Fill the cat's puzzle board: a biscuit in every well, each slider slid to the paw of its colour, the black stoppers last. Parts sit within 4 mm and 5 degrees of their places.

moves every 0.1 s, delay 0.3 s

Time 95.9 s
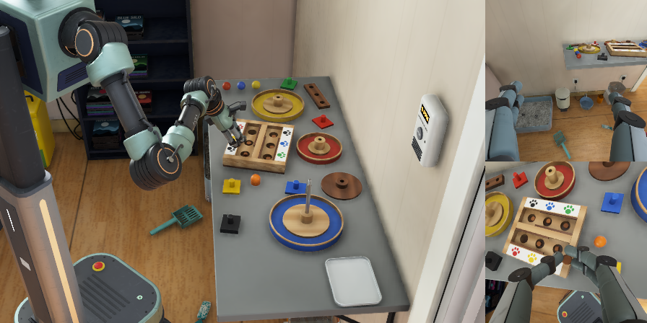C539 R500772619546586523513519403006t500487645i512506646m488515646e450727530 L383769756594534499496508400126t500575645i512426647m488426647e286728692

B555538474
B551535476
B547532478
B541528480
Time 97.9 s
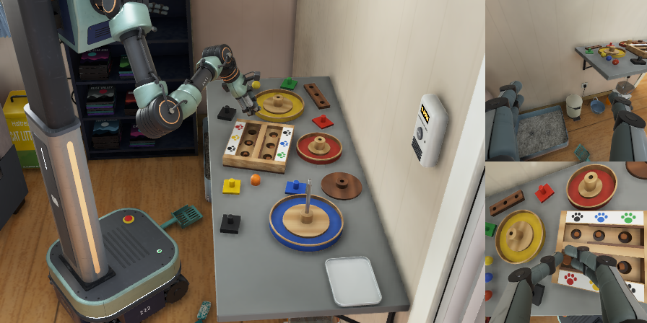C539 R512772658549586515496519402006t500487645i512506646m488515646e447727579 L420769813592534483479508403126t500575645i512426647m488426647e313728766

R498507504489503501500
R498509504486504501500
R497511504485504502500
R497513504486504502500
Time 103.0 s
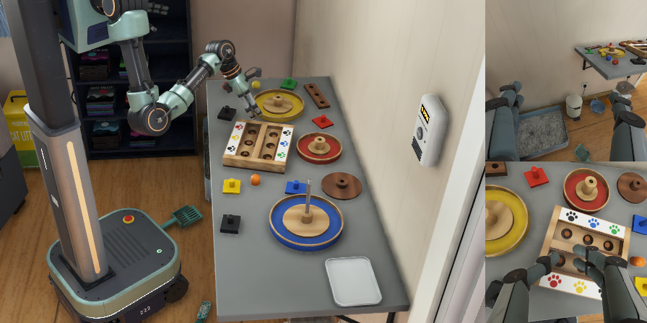C539 R513775657547588493513485402020t500481645i512518647m488518647e436746604 L420769813592534482479508403126t500575645i512426647m488426647e313728766

R503495495498484499500
R503495495499485498500
R502496495499486498500
R502497496499489499500
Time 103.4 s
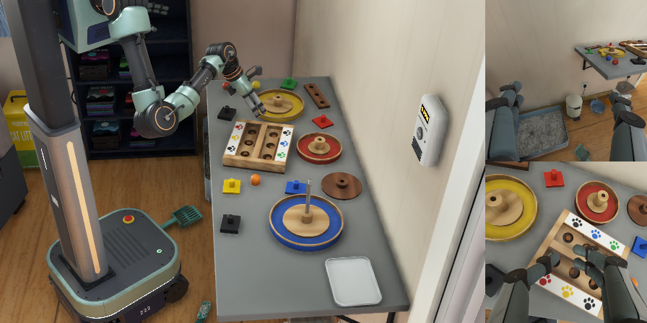C539 R515773656548588502536483409020t500481645i512518647m488518647e443737590 L420769812592534483479508403126t500575645i512426647m488426647e313728766

R502497497500491499500
R501497498500494499500
R500498499500496499500
hold
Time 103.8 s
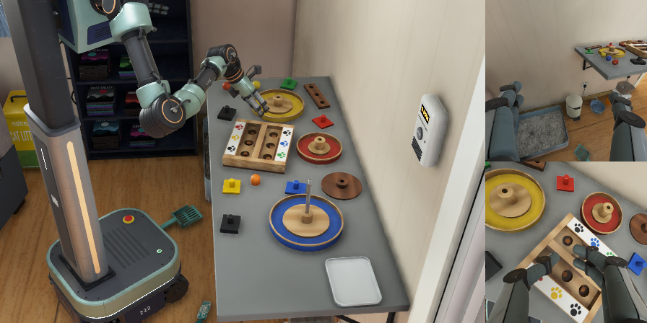C539 R516772654549587510552480417020t500481645i512518647m488518647e449727579 L420769812592534483479508403126t500575645i512426647m488426647e313728766

hold
hold
Rt500495501i500504501m500504501
Rt500474504i500526504m500526504
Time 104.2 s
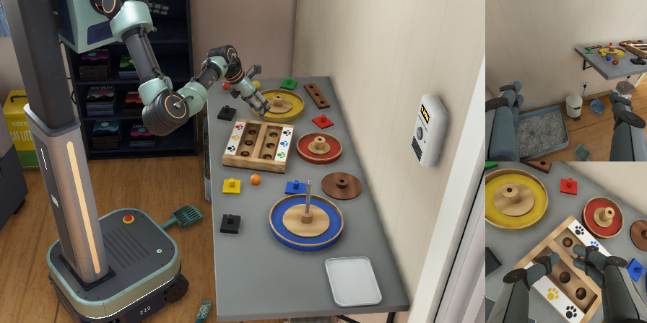C539 R516772654549586512556480420020t500481645i512518647m488518647e452722576 L420769812592534483479508403126t500575645i512426647m488426647e313728766

Rt500445498i500553499m500553499
Rt500432485i500565489m500565489
Rt500444478i500552484m500555483
Rt500467480i500537480m500537480
hold
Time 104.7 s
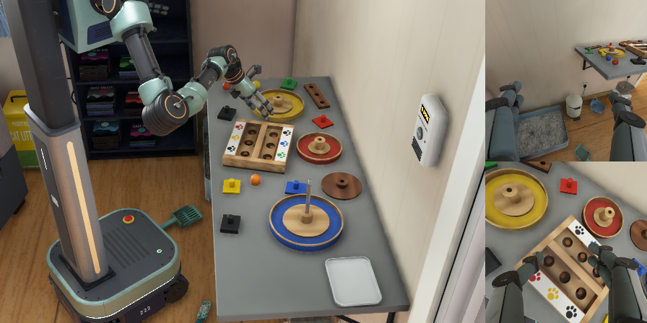C539 R516772654549586512556480420093t500443648i512554650m488554650e452722576 L420769812592534483479508403126t500575645i512426647m488426647e313728766

hold
Rt500493494
Rt500497498
R500499498499498500500t500499499
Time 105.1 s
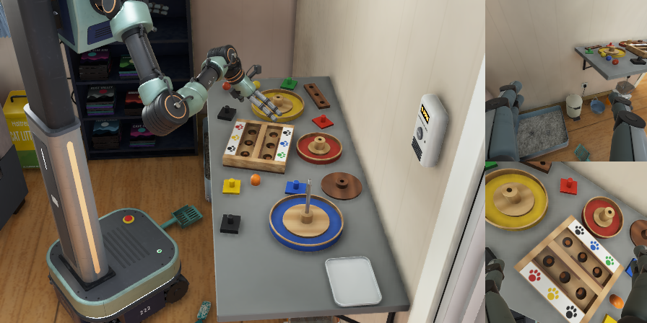C539 R516772654549586512556480420126t500400628i512599631m488600630e452722576 L420769812592534483479508403126t500575645i512426647m488426647e313728766

R501500497497495500500
R502501497495491501500
R503501496494488501500
R503501496493486501500
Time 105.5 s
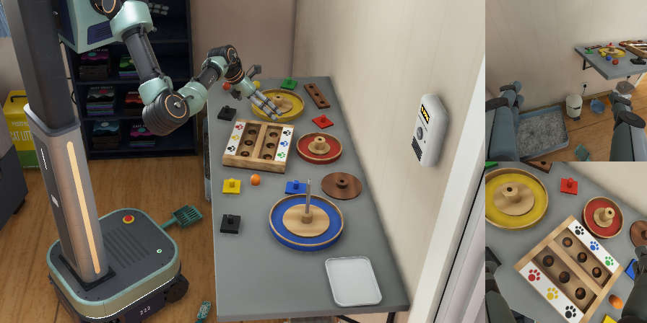C539 R516772654549586512557479421126t500398626i512599631m488600630e452722576 L420769812592534483479508403126t500575645i512426647m488426647e313728766

R504502495492484502500
R504503495491482502500
R504502495491482502500
R504503495492482502500
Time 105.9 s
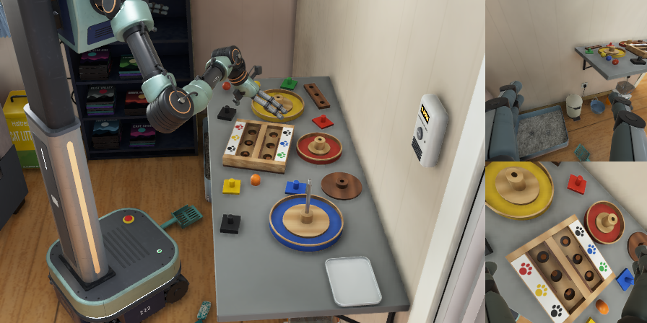C539 R518773653545588512571473434126t500398625i512599631m488600630e455718574 L420769812592534483479508403126t500575645i512426647m488426647e313728766

R504502495493482502500
R504502494493481501500
R504502494493481501500
R504503495493481502500
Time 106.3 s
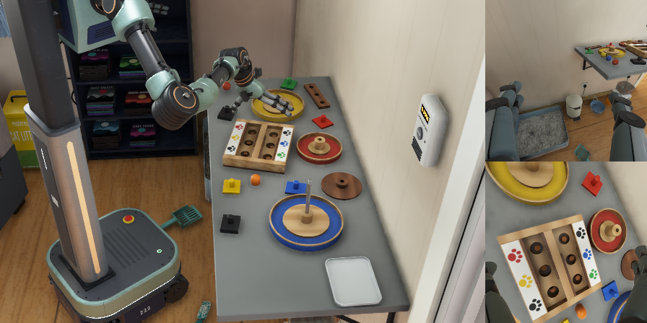C539 R519774651539591512586469459126t500398625i512599631m488600630e459715574 L420769812592534483479508403126t500575645i512426647m488426647e313728766

R504503495493481502500
R504502495493481502500
R504502495494481502500
R504503495494481502500
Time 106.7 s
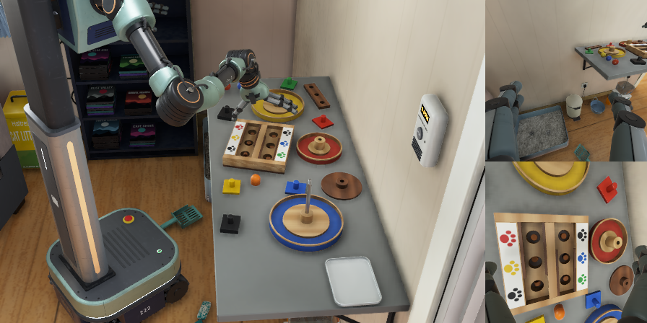C539 R521776649533593513594469486126t500398625i512599631m488600630e462712573 L420769812592534483479508403126t500575645i512426647m488426647e313728766

R504503495494481501500
R504503495495481501500
R504504495495481502500
R504505495496481502500
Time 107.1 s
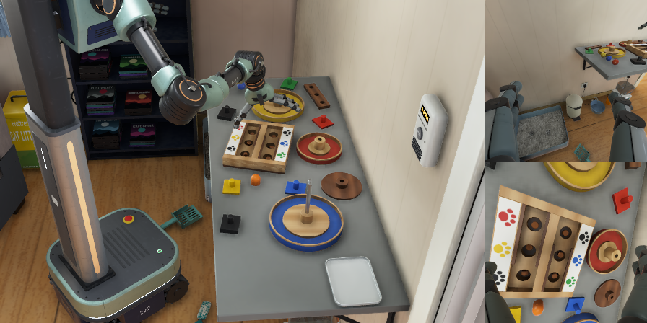C539 R523777647527595513595471515126t500398625i512599631m488600630e463711574 L420769812592534483479508403126t500575645i512426647m488426647e313728766

R503507496496483502500
R503510496497486501500
R502513497497488501500
R501513497498491500500
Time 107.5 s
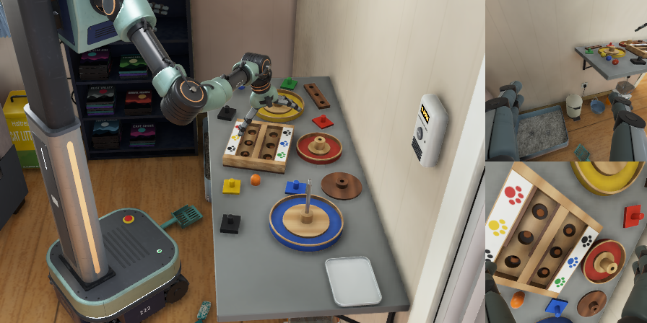C539 R525779645521597513588475541126t500398625i512599631m488600630e464712575 L420769812592534483479508403126t500575645i512426647m488426647e313728766

R500513498499495500500
R500509499500498500500
R500505499
R500500499
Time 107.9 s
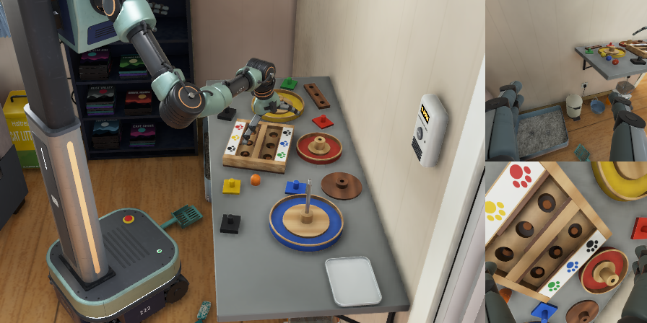C539 R526785644518598512580478556126t500398625i512599631m488600630e462718578 L420769812592534483479508403126t500575645i512426647m488426647e313728766

hold
hold
hold
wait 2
R498499500
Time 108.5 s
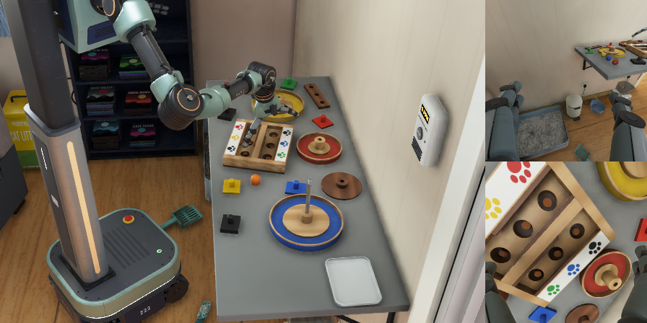C539 R526787644518598513580478556126t500398625i512599631m488600630e461720579 L420769812592534483479508403126t500575645i512426647m488426647e313728766

hold
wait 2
R499508500
R498516501
R498517501
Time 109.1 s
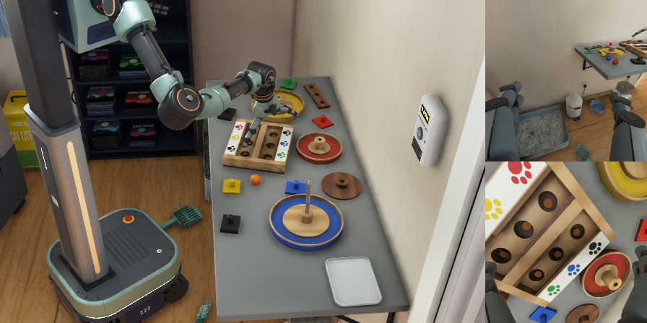C539 R526787644518598513580478556126t500398625i512599631m488600630e461720579 L420769812592534483479508403126t500575645i512426647m488426647e313728766

R499512500
R499507499
hold
R499500498
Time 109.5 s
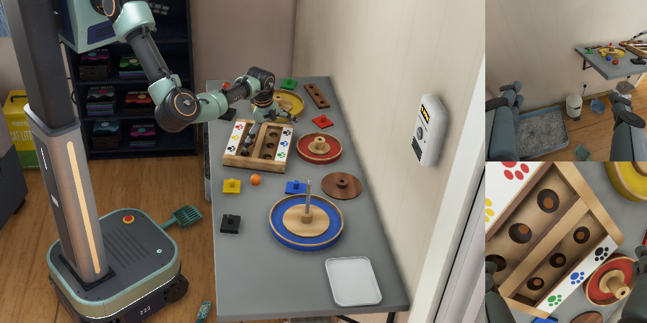C539 R525792645518598513580478556126t500398625i512599631m488600630e459724582 L420769812592534483479508403126t500575645i512426647m488426647e313728766

R500499497
R500499496t500501500
R499499496
R499500496
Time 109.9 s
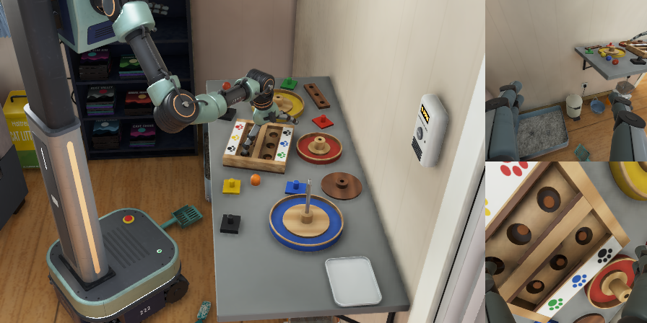C539 R525794644518598512580478556126t500397625i512599631m488600630e458725583 L420769812592534483479508403126t500575645i512426647m488426647e313728766

R499500496
R500500496
R500499496t500499500
hold
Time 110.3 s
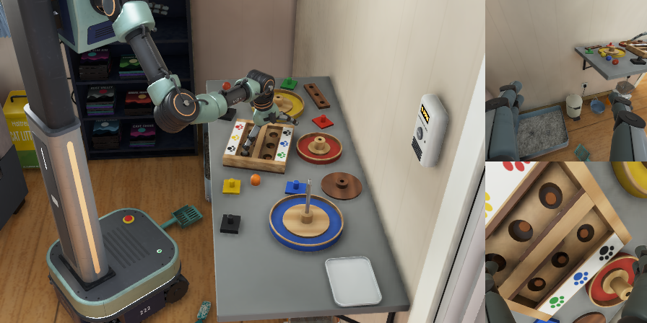C539 R525794643517598512580479556126t500399626i512599631m488600630e458724582 L420769812592534483479508403126t500575645i512426647m488426647e313728766

Rt500499500
R499497500t500499500
R499493500
R499489499
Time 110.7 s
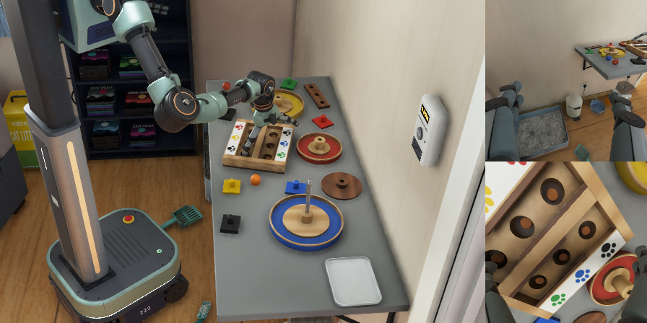C539 R525794642517598513580479556126t500398625i512599631m488600630e458723580 L420769812592534483479508403126t500575645i512426647m488426647e313728766

R499486499t500501500
R499486499
R499487500
R499490499
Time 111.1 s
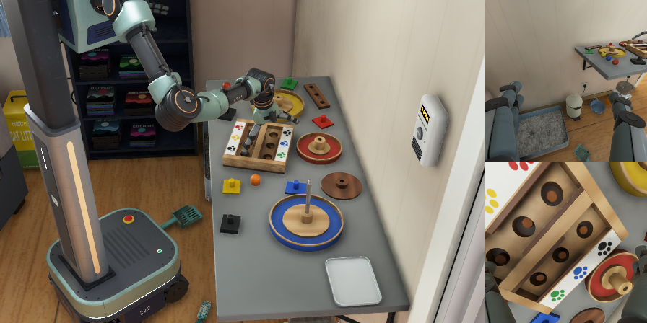C539 R525791642518598513580478556126t500397625i512599631m488600630e459721579 L420769812592534483479508403126t500575645i512426647m488426647e313728766

R499493500
R500496499
hold
hold
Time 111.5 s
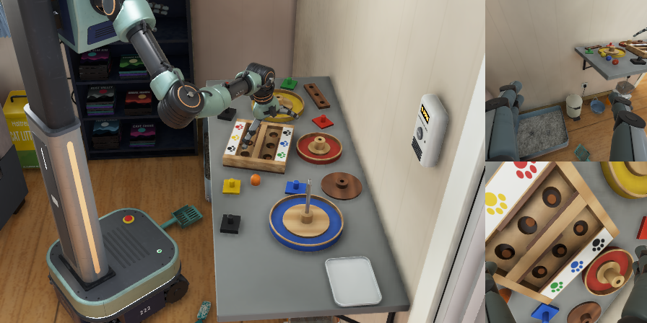C539 R525786642518598513580478556126t500398626i512599631m488600630e462716577 L420769812592534483479508403126t500575645i512426647m488426647e313728766

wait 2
R499506502
R500513504
R500518504
R500517502
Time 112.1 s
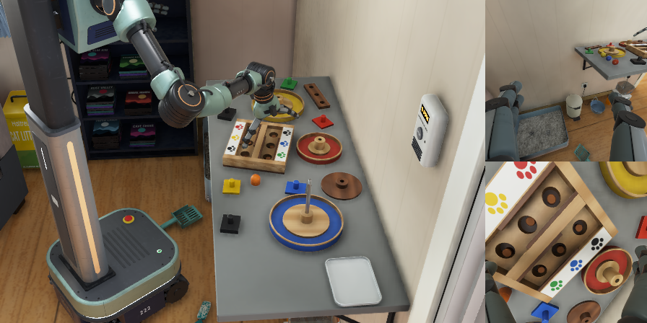C539 R525786642518598513580478556126t500398626i512599631m488600630e462715576 L420769812592534483479508403126t500575645i512426647m488426647e313728766

R499514501
R499510500
R499505499
hold
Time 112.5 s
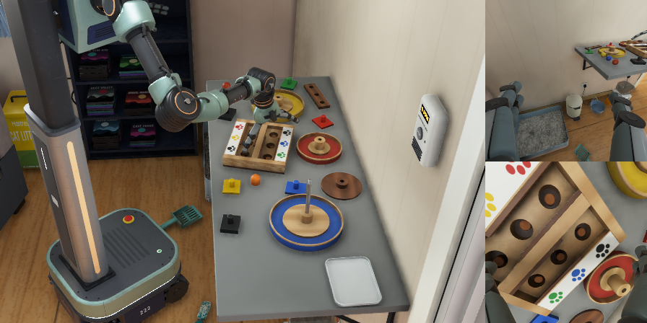C539 R526792644517598513580478556126t500398626i512599631m488600630e459723581 L420769812592534483479508403126t500575645i512426647m488426647e313728766

R499500500
R499500501500500499500
R499500502
R498500503
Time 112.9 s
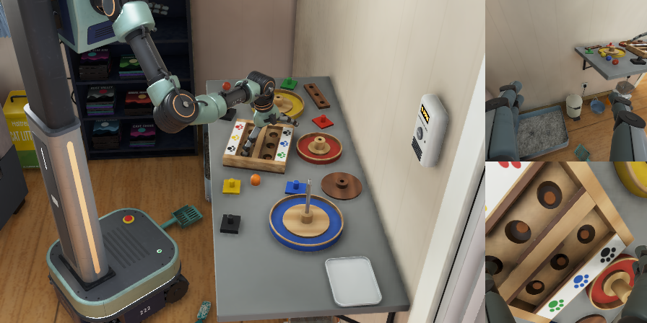C539 R526795644517598512580479556126t500398625i512599631m488600630e458725583 L420769812592534483479508403126t500575645i512426647m488426647e313728766

R498500503
R499500503
R499500503
R499500502
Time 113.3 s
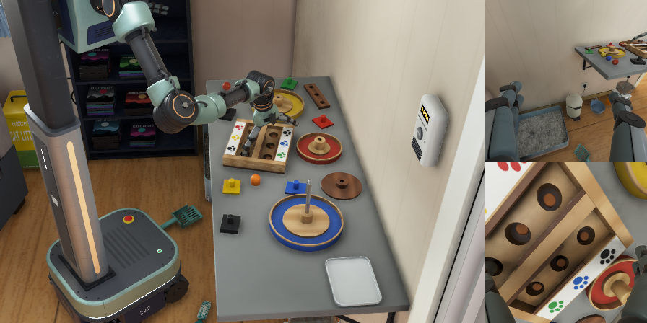C539 R525795644518598512580479556126t500398625i512599631m488600630e457727584 L420769812592534483479508403126t500575645i512426647m488426647e313728766

hold
hold
R499497500
R500493500
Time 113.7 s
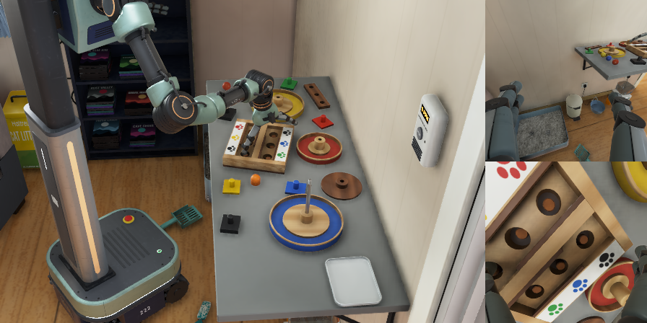C539 R525795646518598512580479556126t500398625i512599631m488600630e457728585 L420769812592534483479508403126t500575645i512426647m488426647e313728766

R500489500
R500486499
R499486499
R499487499
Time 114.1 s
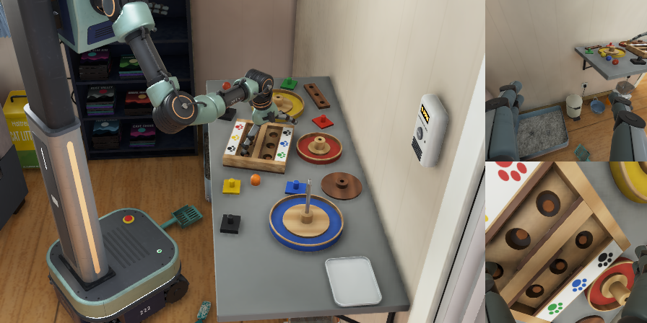C539 R525794646518598512580478556126t500398625i512599631m488600630e457727584 L420769812592534483479508403126t500575645i512426647m488426647e313728766

R499490499
R499493499
R499496500
hold
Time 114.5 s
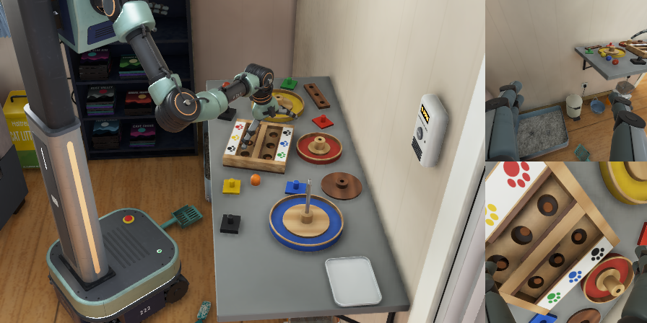C539 R525789646518598512580478556126t500398625i512599631m488600630e459723582 L420769812592534483479508403126t500575645i512426647m488426647e313728766

hold
hold
hold
R501505496
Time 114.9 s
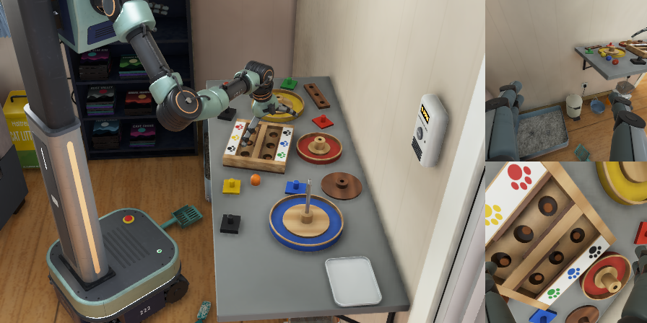C539 R525787646518598512580478556126t500398625i512599631m488600630e460722581 L420769812592534483479508403126t500575645i512426647m488426647e313728766

R503511493
R502515493500500501500
R501515495
R501512497
R500509499
hold
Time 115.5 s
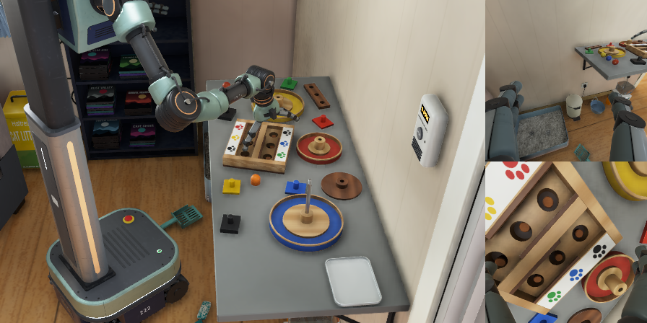C539 R526791644518598512580478556126t500398625i512599631m488600630e459723582 L420769812592534483479508403126t500575645i512426647m488426647e313728766

hold
R499500500
R498500501
R498500502
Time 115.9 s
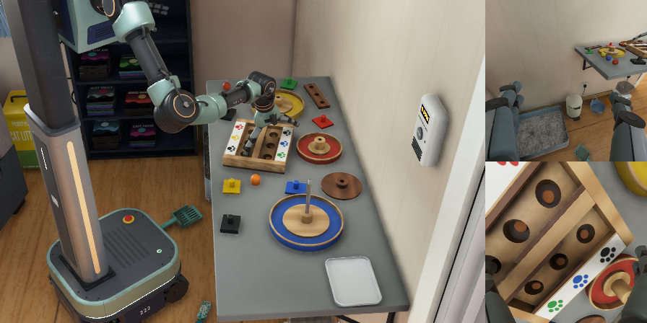C539 R526795644517598512580479556126t500398625i512599631m488600630e458726584 L420769812592534483479508403126t500575645i512426647m488426647e313728766

R497500502501500499500
R498500502
R498500502
R498501503
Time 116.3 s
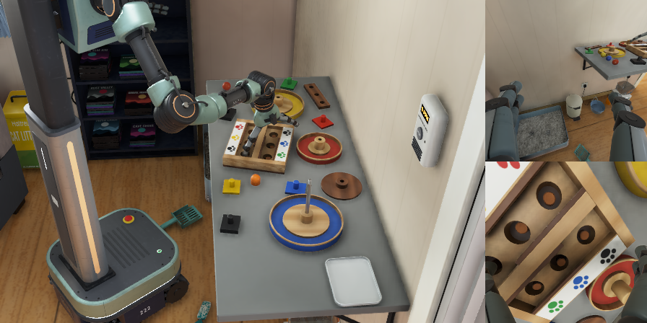C539 R526795644517598512580479557126t500398625i512599631m488600630e457726584 L420769812592534483479508403126t500575645i512426647m488426647e313728766

R498501502
hold
R499500500
R499498500
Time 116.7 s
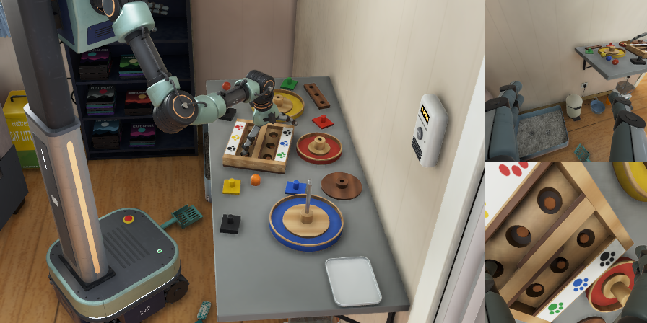C539 R525795645517598512580479557126t500398625i512599631m488600630e457727585 L420769812592534483479508403126t500575645i512426647m488426647e313728766

R500494499
R500490499
R500486499
R499485499
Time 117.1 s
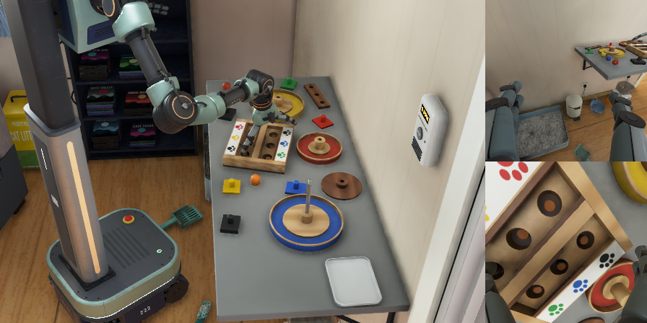C539 R524795646517598512580479557126t500398625i512599631m488600630e457727585 L420769812592534483479508403126t500575645i512426647m488426647e313728766

R499486500
R499490500
R499493499
hold
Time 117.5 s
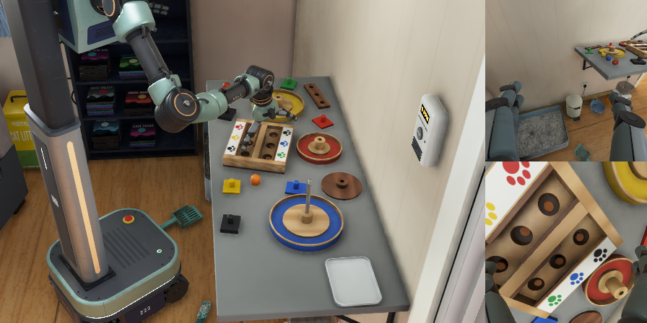C539 R525790646518598513580478556126t500398625i512599631m488600630e459724582 L420769812592534483479508403126t500575645i512426647m488426647e313728766

hold
hold
hold
hold
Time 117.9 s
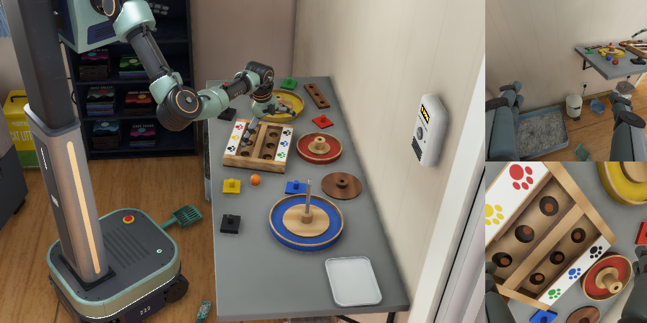C539 R525787646518598513580478556126t500398625i512599631m488600630e460721580 L420769812592534483479508403126t500575645i512426647m488426647e313728766

R502505497
R504511495
R503515495
R501515496
R500512498
R500509499
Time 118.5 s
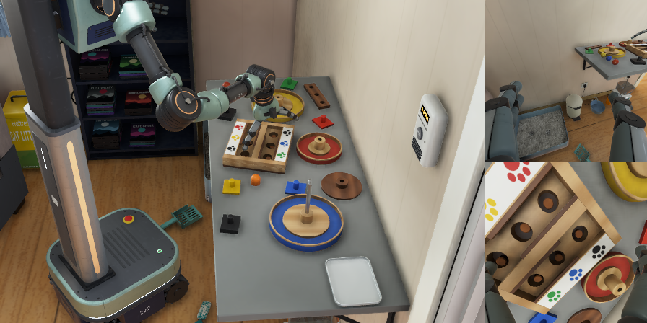C539 R526791644518598513580478556126t500398625i512599631m488600630e460723581 L420769812592534483479508403126t500575645i512426647m488426647e313728766

hold
R499501499
R499501500
R498501501
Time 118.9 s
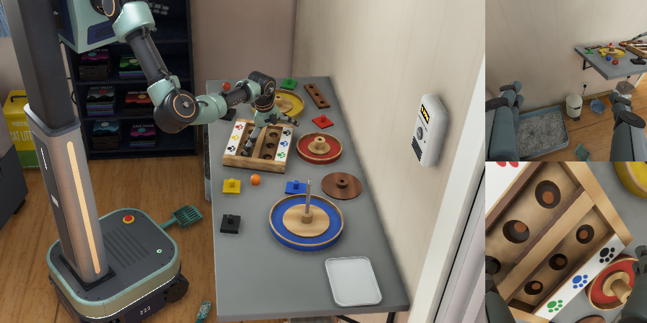C539 R526795644517598513580479556126t500398625i512599631m488600630e458726583 L420769812592534483479508403126t500575645i512426647m488426647e313728766

R498500502
R497500502
R497500503
hold
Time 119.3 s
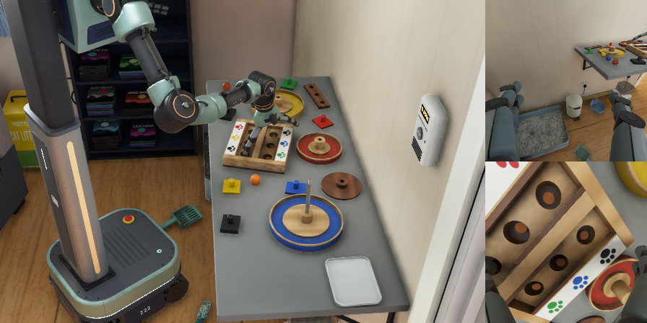C539 R526795644517598512580479557126t500398625i512599631m488600630e458726584 L420769812592534483479508403126t500575645i512426647m488426647e313728766

R498501502
R498501502
hold
hold
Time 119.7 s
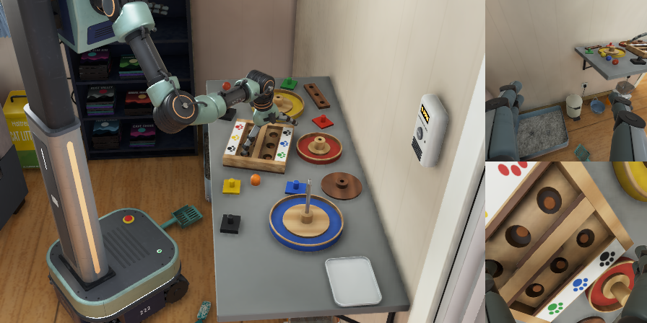C539 R525795645517598512580479557126t500398625i512599631m488600630e457727585 L420769812592534483479508403126t500575645i512426647m488426647e313728766

R499498500
R499494500
R500490499
R500486499
